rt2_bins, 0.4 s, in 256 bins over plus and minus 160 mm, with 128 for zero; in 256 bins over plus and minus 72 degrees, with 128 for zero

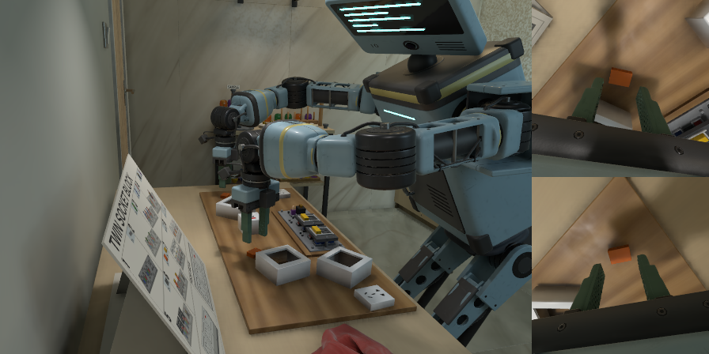R 590 -296 66, 0 0 -100, -39 -92 0, 44. L 551 125 67, 0 0 -100, -77 -63 0, 44. Base. Camera 685 1006 460, -17 -95 -28, -99 16 3

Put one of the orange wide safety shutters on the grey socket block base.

0 128 128 128 128 128 128 153 128 128 114 128 128 128 153 128 128 128
